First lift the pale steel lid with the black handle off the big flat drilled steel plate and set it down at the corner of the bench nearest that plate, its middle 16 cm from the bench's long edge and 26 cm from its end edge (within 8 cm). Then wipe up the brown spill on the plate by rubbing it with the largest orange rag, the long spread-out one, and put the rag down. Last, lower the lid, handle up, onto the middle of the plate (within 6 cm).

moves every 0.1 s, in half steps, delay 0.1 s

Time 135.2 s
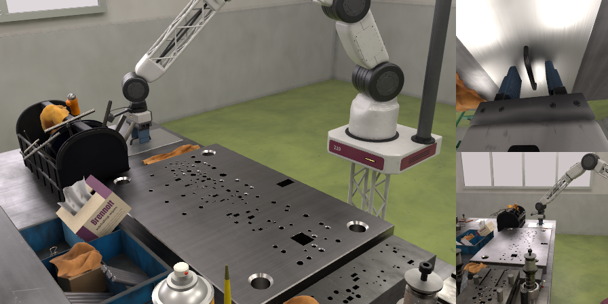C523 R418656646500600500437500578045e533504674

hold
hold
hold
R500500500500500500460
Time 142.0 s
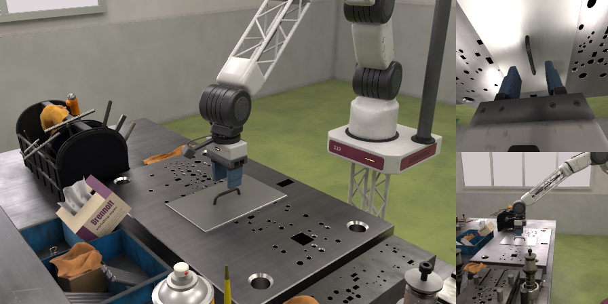C523 R498630510500600500437500578045e578498615

R500410500
R500426500
R500448500
R500478500
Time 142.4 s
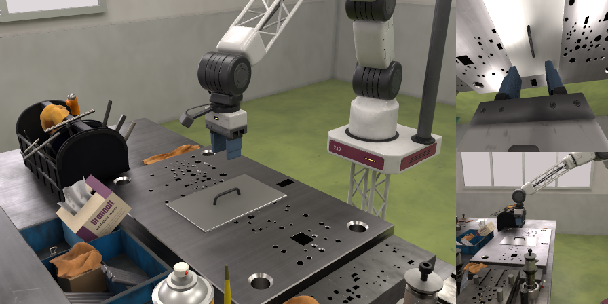C523 R498611510500600500437500578045e582490621

hold
hold
R500500500
hold
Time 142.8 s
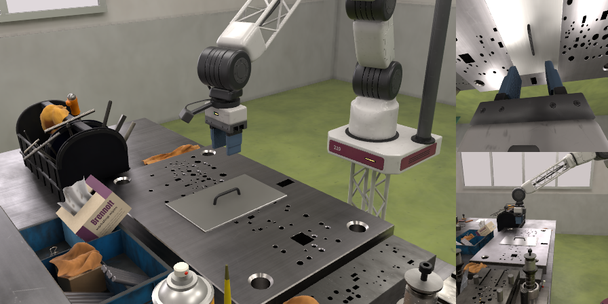C523 R498611510500600500437500578045e582490621

hold
hold
hold
hold
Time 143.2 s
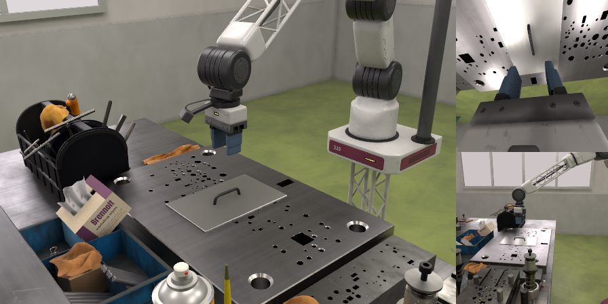C523 R498611510500600500437500578045e582490621

hold
hold
hold
hold
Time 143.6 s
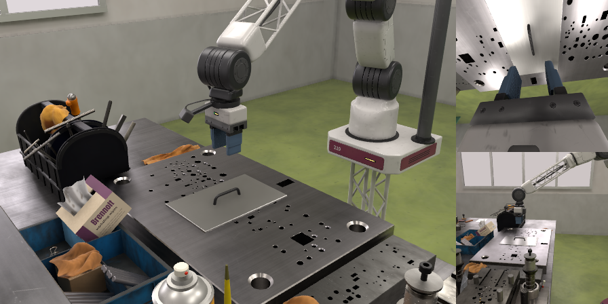C523 R498611510500600500437500578045e582490621

hold
hold
hold
hold
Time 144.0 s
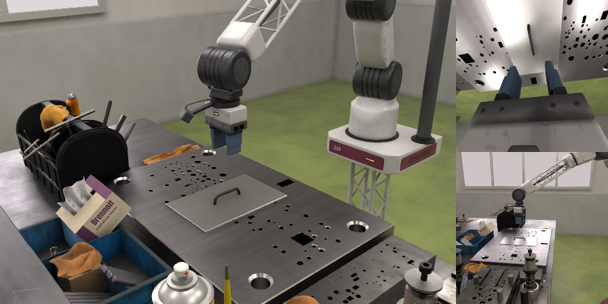C523 R498611510500600500437500578045e582490621

done
